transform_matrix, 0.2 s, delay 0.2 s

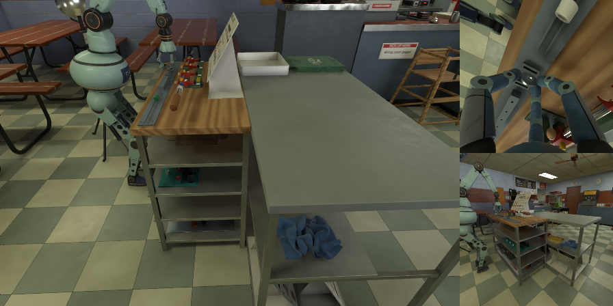R 357 -66 882, 0 0 -100, 100 1 0, 20, tips 0 -37 146, 8 4 147, -8 4 147. Base. Camera 662 -1657 1332, 3 83 -56, 100 -3 0
matrix: -0.007 1.000 -0.002 0.357 1.000 0.007 0.003 -0.066 0.003 -0.002 -1.000 0.882; gripper: 0.020; thumb: 0.000 -0.037 0.146; index: 0.008 0.004 0.147; middle: -0.008 0.004 0.147
base: 0.000 0.000 0.000

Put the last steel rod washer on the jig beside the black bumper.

matrix: -0.005 1.000 0.017 0.365 1.000 0.005 0.000 -0.020 0.000 0.017 -1.000 0.889; gripper: 0.005; thumb: 0.000 -0.033 0.145; index: 0.002 0.001 0.144; middle: -0.002 0.001 0.144
